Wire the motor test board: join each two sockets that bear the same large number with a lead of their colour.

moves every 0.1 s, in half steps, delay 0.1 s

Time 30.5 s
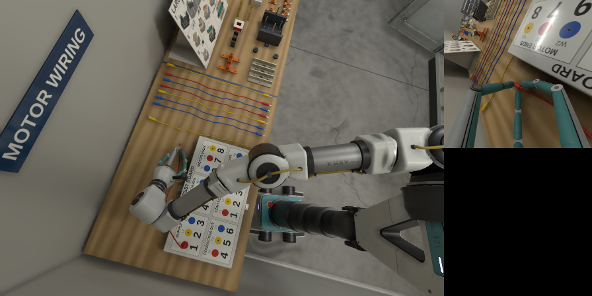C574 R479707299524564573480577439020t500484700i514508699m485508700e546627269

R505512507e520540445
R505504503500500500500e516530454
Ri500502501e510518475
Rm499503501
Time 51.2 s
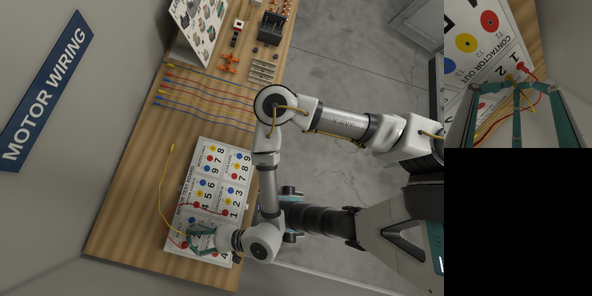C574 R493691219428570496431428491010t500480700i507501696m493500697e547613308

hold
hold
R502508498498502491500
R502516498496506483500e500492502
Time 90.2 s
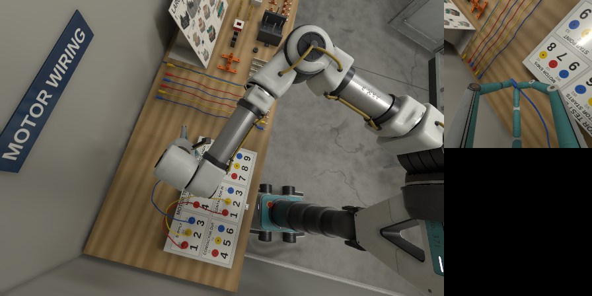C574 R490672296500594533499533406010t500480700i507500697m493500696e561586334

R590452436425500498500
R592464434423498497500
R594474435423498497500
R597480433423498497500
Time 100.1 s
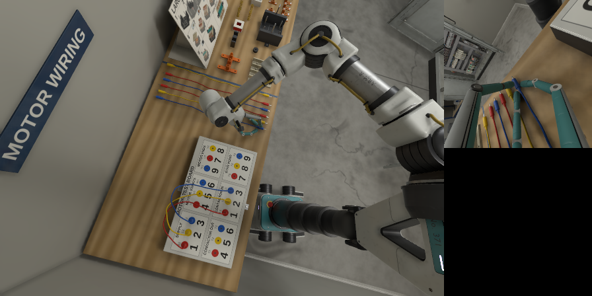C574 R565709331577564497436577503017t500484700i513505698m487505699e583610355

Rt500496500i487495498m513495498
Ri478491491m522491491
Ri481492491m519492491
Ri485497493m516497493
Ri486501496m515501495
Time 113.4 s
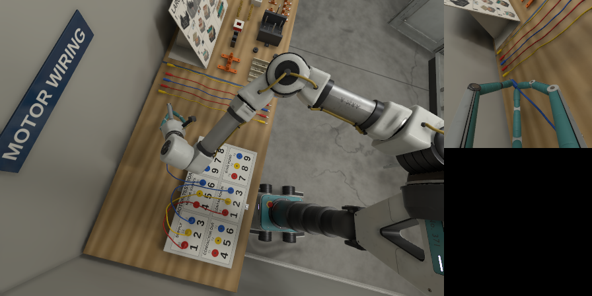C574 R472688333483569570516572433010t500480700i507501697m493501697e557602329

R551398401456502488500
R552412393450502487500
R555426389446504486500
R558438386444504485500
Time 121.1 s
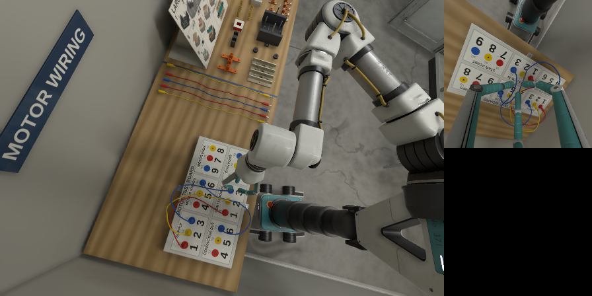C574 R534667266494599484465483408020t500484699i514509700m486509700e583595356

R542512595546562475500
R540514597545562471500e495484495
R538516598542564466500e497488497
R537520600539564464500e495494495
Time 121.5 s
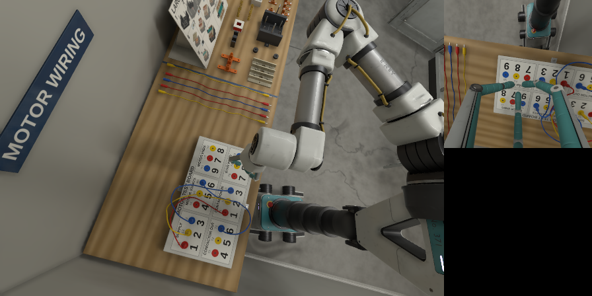C574 R542670285510599510433514427020t500484699i514509700m486509700e581592355

R535522600536562459500
R537526602532562456500
R536532604526562455500
R534534606523562454500
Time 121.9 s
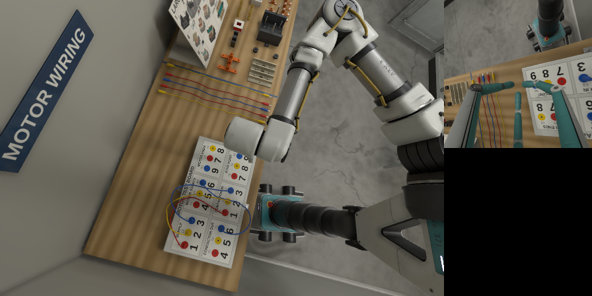C574 R550674303541589519420545461020t500484699i514509700m486509700e582594356

R535542610517560452500
R538550613513558452500
R541568618508552457500e507498506
R544584616506542464500e505502503
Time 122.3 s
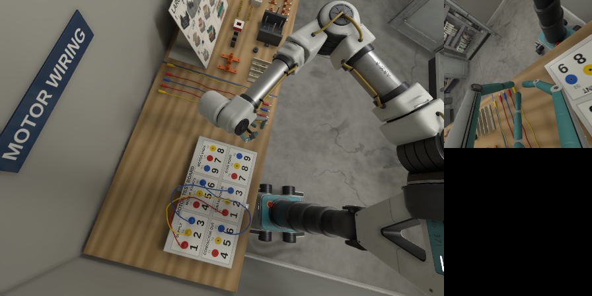C574 R558682322569572506428569493020t500484699i514509700m486509700e585598358

R536594596503528478500e500516500
R526600565503514488500e493544494
R517588534
R508564512502500500500
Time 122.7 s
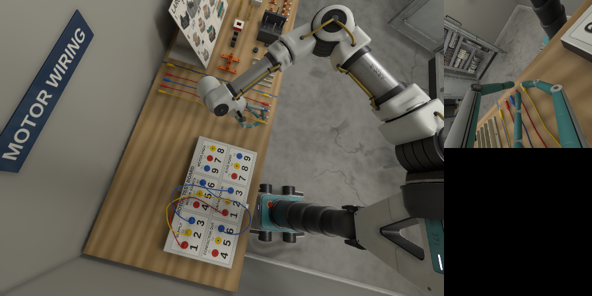C574 R564698335577564497436577502020t500484699i514509700m486509700e584602357

R504538501
hold
R500504498
hold
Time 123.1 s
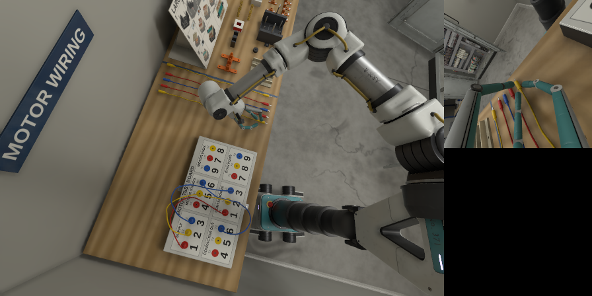C574 R564703336577564497436577503020t500484699i514509700m486509700e583605356

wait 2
R504500499
R508504502
R513512507500502500500
R516518510
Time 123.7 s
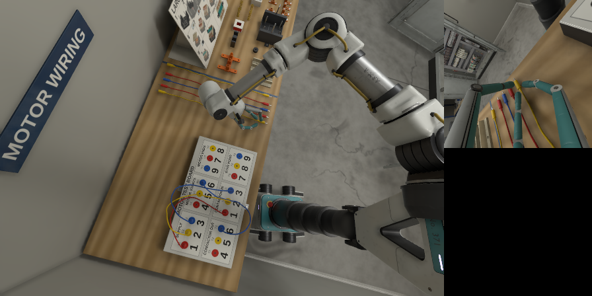C574 R564704336577564497436577503020t500484699i514509700m486509700e583605357

R516522510
R517524508
R514520503
R510514500
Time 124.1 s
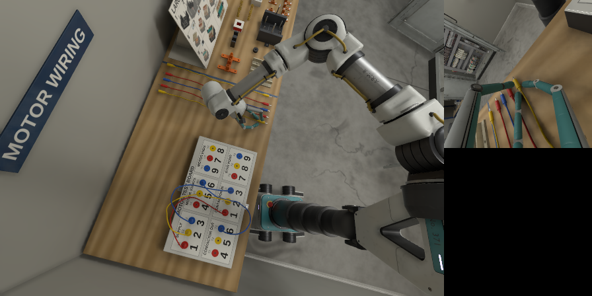C574 R567708338577564497436577503018t500484699i514507700m486507699e584607357

Ri500501500
hold
Ri501504501m499504501
Ri501505501m498505501
Ri502506501
Rt500496500i487495497m513495497
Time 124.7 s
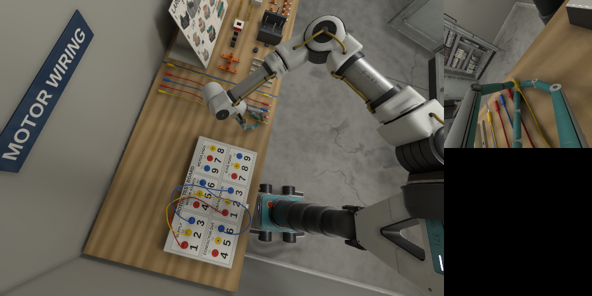C574 R567709338577564497436577503017t500484699i513505698m487505698e584607357

Ri478491491m522491491
Rm520491491
Ri485496493m516496492
Ri486500496m515500495
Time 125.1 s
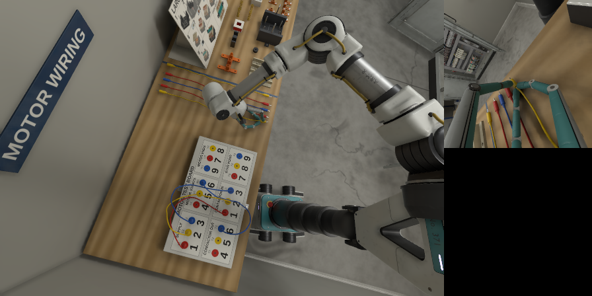C574 R567710338577564497436577503010t500480699i507499696m493499696e585608357

Ri487501496m514501495
Ri487500496
hold
hold
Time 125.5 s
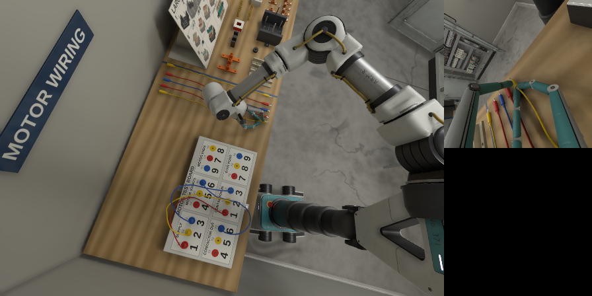C574 R567710338577564497436577503010t500480699i507501697m493501696e585608357

hold
R501484496
R499468494
R496438489500502502500
R491414484501502504500e517460514
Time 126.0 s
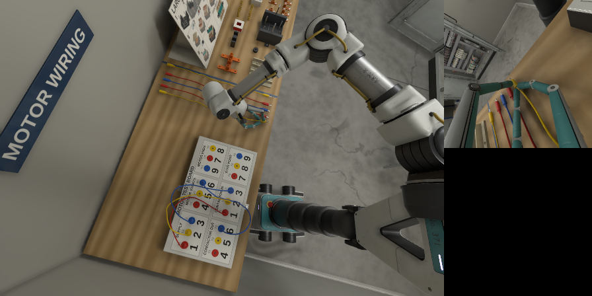C574 R567705337576564496436576503010t500480699i507501697m493501696e586606358

R482388469499504512500e530444521
R474372453502506521500
R463372436503510533500
R456382423505514544500
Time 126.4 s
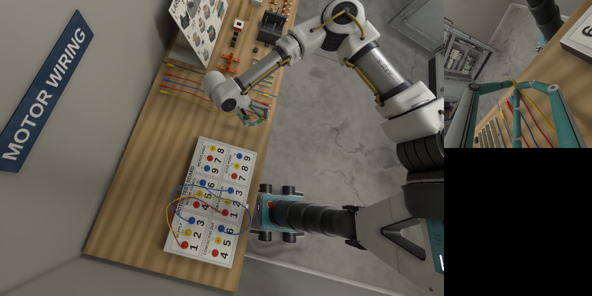C574 R561684329566575494425566507010t500480699i507501697m493501696e592596362

R448400413505516552500
R445416406507518559500
R442430399509518561500
R441442395511518562500e521474507
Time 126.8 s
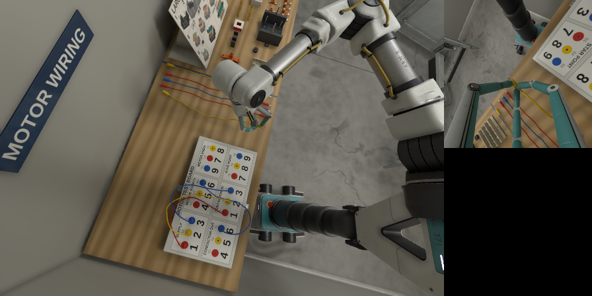C574 R549671313535593494408536518010t500480699i507501697m493501696e600589365

R438452392513518562500e502474498
R436462390515518563500e486474491
R435470387515518563500
R435476385517518561500
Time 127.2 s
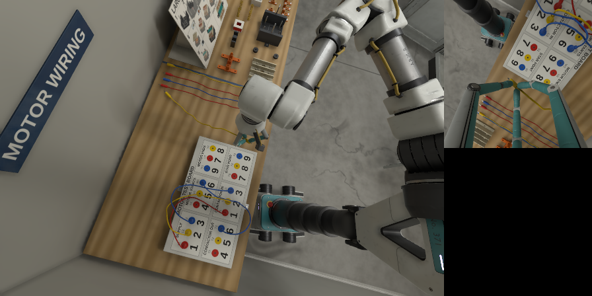C574 R536666298503600501404503528010t500480699i507501697m493501696e597584363

R436480383517518561500
R434484383519518562500
R434488383521518562500e383494410
R432494380523518561500e366494382
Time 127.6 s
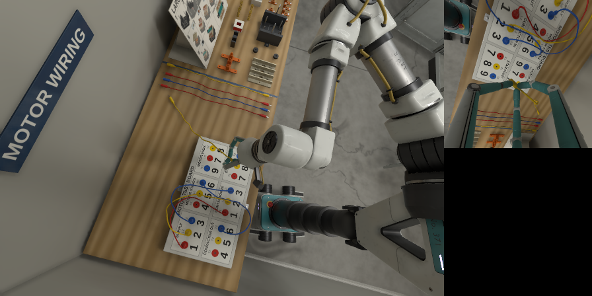C574 R520663277465592517415461537010t500480699i507501697m493501696e579582352

R429498376522518556500e362500357
R425506375522516550500e370512340
R426526381518512539500e391528345
R433552395514508530500e416546362
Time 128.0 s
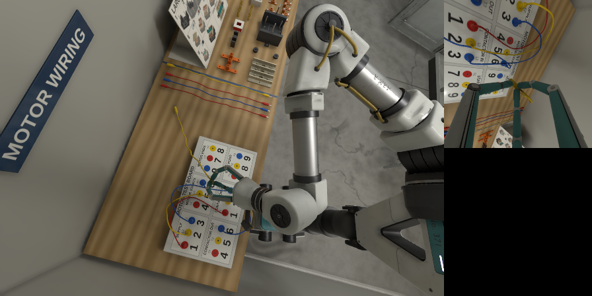C574 R507663260445578531432437537010t500480699i507501697m493501696e555583325

R456584431e447558404
R479602465
R498596491501500504500
R504582501
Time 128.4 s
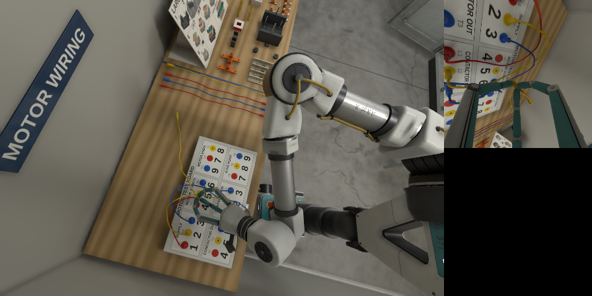C574 R501678251441572535437431536010t500480699i507501697m493501696e547593311

R505558505
R506542510
R509524514e505512515
R510512519e506498520
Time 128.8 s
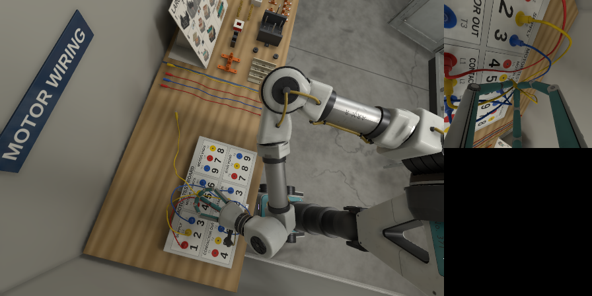C574 R502687253440572535438431536010t500480699i507501697m493501696e547599311

R507502514e506494520
R505498507
hold
hold
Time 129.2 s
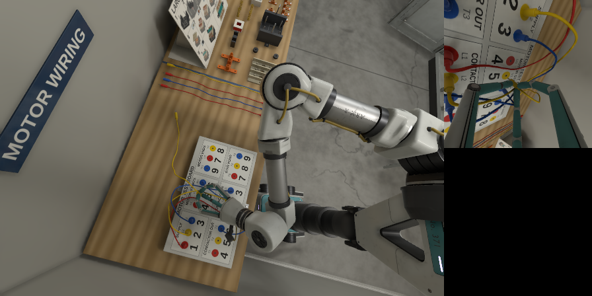C574 R502688255440572535437431536010t500480699i507501697m493501696e548599313

hold
hold
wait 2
R502502498497500503500
R504508499494500507500
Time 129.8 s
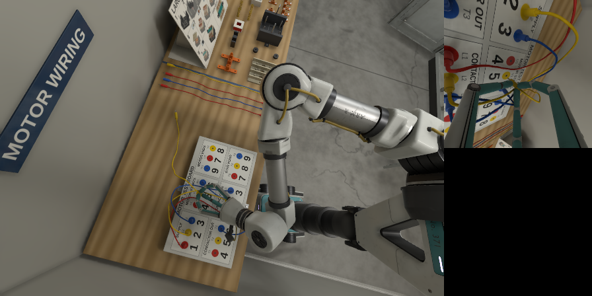C574 R502688255440572534438431536010t500480699i507501697m493501696e548599313

R504514501494500507500
R504514501
R502512498
R503510497
